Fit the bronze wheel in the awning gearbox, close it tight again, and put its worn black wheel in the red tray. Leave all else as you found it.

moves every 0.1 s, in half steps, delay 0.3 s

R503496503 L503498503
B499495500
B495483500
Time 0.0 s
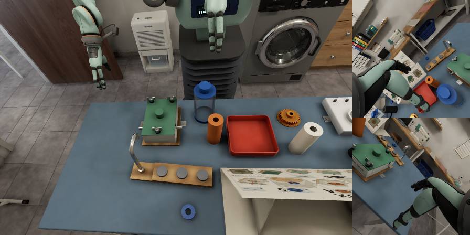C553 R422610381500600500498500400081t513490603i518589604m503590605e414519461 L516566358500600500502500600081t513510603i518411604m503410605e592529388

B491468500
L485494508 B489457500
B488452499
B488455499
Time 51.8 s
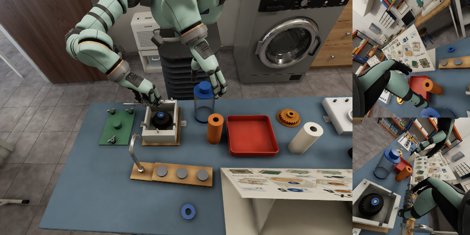C553 R467601340500600500593500462031t513509605i513569605m505538553e404582402 L510590339500600500437500578073t513503605i518419606m503418605e562538392

R401496476 L439550526500534503500t501485498i500509499m500504499
R405496477 L440550524500534503500t500498500i500502500m500502500
R423496482 L440552524499534501500t500496500i500505500m500505500
R446496489 L440552524499534501500t500487498i500510499m500506499
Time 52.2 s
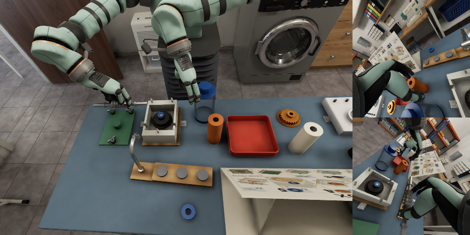C553 R446597334501600500593500463031t513509605i513569605m505538553e399578404 L496601343501600500458500591047t513491605i518431606m503431605e557546389

R474496496 L440550524499534501500t502468490i499522494m500511497
R494496500 L442548526500534503500t500497500i500503500m500502500
L454538521501526501500t499512502i500492501m500498501
Rt502512499i500489499 L470526516500518500500i501487503m500495502
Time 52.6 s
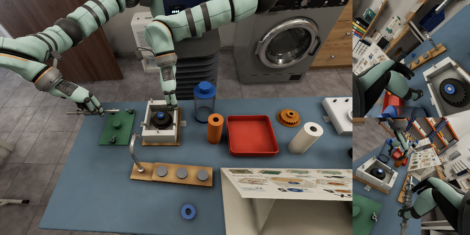C553 R429597330501600500593499463031t513509605i513569605m505538553e398575404 L482613348501600500483500599035t513484604i518437605m504435605e551556388

L485512508499510501500
L496502504
hold
hold
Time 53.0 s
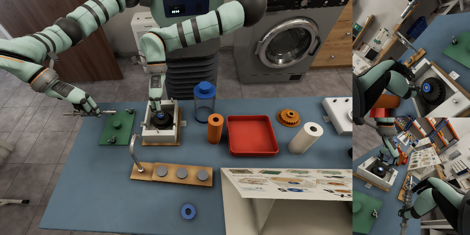C553 R427597329500600500593500463031t513509605i513569605m505538553e398575404 L471622352501600501503499600031t513481604i518438605m503437605e545564388

L504512504
L504530504
L503536503
L503532503500502500500
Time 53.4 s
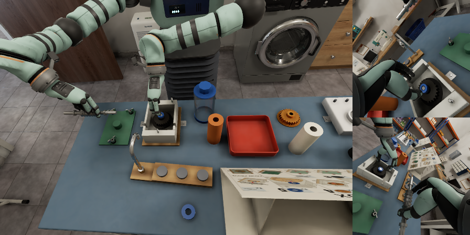C553 R427597329500600500593500463031t514509605i512569605m505538553e398575404 L471623352500600500505500600037t512486604i518436605m503436605e545564388

Rt499512499 L503528503
L503520503
L503510503
hold
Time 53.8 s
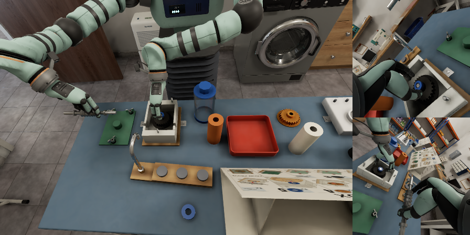C553 R427597329500600500593500463031t514509605i512569605m505538553e398575404 L471631353500600500505500600037t512486604i518436605m503436605e545569388

hold
Lt500496500i500503500m500503500
Lt500494500i500505500m500505500
Lm500505500
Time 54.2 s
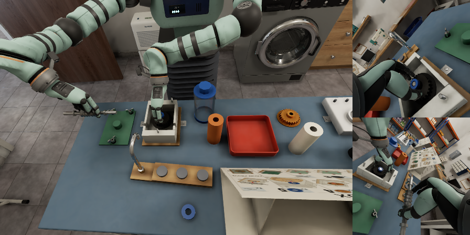C553 R427597329500600500593500463031t513510605i512569605m505538553e398575404 L471634353500600500505500600037t512486604i518436605m503436605e544571389

Lt500495500i500505500m500505500
Lt500496500i500505500m500505500
Lt500496500i500505500m500505500
Lt500496500i500505500m500505500
Lt500496500i500505500m500505500
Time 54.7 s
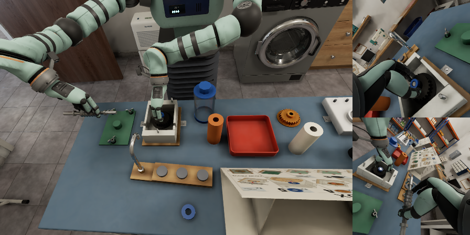C553 R427597329500600500593500463031t513510605i512569605m505538553e398575404 L471634353500600500505500600026t512480604i518441605m503441605e544571389

Lt500501500i500505500m500501500
Lt501496499i500502499m500501499
Lt501492497i499504498m500502498
Lt501490498
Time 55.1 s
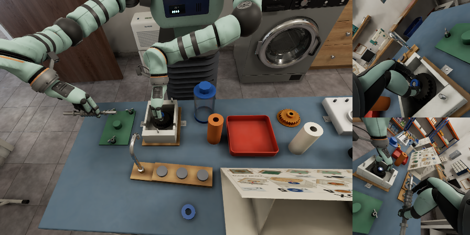C553 R427597329500600500593500463031t513510605i512569605m505538553e398575404 L471634353500600500505500600018t512477605i518447606m503446606e544571389

Li499505499m500503499
Li500505499
hold
Lm500504499
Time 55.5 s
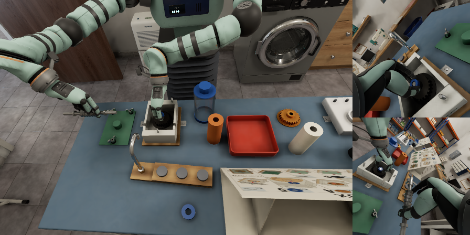C553 R427597329500600500593500463031t513510605i512569605m505538553e398575404 L471634353500600500505500600017t513476604i518447605m503446605e544571389

hold
hold
L503486503
L503474505
